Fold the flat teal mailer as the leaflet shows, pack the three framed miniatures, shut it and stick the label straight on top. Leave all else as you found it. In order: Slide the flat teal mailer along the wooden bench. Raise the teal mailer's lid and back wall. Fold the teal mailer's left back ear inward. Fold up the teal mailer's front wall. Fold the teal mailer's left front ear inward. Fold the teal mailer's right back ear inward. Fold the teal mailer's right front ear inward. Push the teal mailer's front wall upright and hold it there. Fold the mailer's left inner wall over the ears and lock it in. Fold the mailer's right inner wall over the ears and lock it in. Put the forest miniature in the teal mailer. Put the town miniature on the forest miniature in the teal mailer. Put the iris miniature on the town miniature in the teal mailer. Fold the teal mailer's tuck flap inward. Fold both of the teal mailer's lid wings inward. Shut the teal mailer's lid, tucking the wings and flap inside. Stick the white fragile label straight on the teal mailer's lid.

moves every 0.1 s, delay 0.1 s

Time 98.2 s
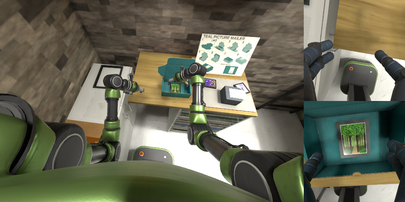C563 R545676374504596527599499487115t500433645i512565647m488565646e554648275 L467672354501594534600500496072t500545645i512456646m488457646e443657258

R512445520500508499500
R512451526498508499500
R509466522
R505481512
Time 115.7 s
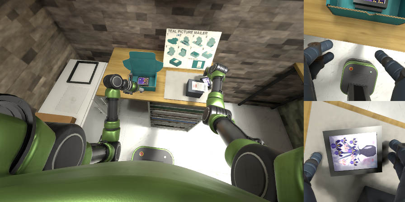C563 R613698393527596504525497403116t500433645i512566647m488566647e572635293 L467672353501594534600500496072t500545645i512456646m488457646e443657257

Rt500505500i500496500m500496500
Rt500513500i500488500m500488500
Rt500513500i500488500m500488500
Rt500512500i500489500m500489500
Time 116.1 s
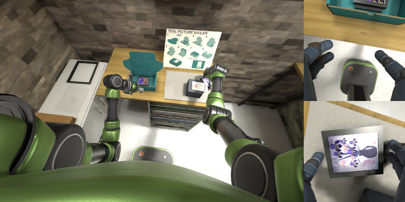C563 R613699393527596504525497403106t500439645i512561647m488561647e573635293 L467672353501594534600500496072t500545645i512456646m488457646e443657257

Rt500501500i500499500m500499500
Rt500506501i500497501m500497501
Rt500512501i500492501m500492501
Rt500515501i500489501m500489501
R499497499
R500484499t500515501i500487501m500487501
R500469499
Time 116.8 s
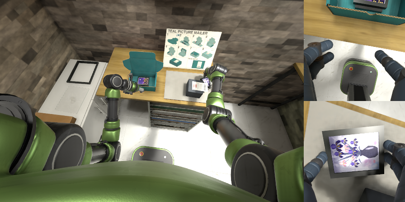C563 R613698393527596504525497403094t500445645i512556647m488557647e572635293 L467672353501594534600500496072t500545645i512456646m488457646e443657257

R500456499
R499451498
R499450498
R499452499
